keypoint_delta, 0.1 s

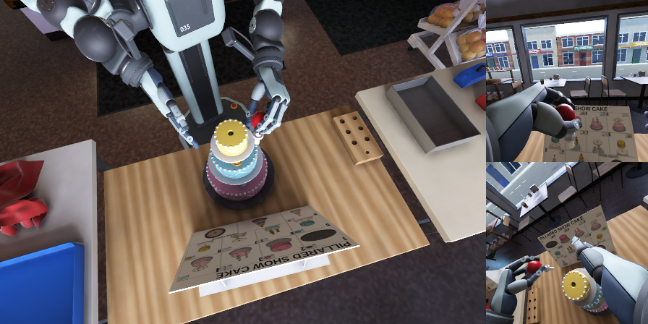R -98 358 288, 94 30 15, -6 59 -81, 25, tips 47 87 62, 23 121 81, 4 128 86, -15 121 82. L 6 390 252, -46 61 -65, -64 27 71, 18, tips 13 -23 104, 19 -52 105, 6 -54 106, -8 -34 52. Base. Camera 799, -5 91 40, 100 5 0

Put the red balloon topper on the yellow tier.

R501500500500503496500498504t499500500i500500500m500500500r500500500 L464507523498495502474504522t500497499i500501500m499503498r500499499 B500500500
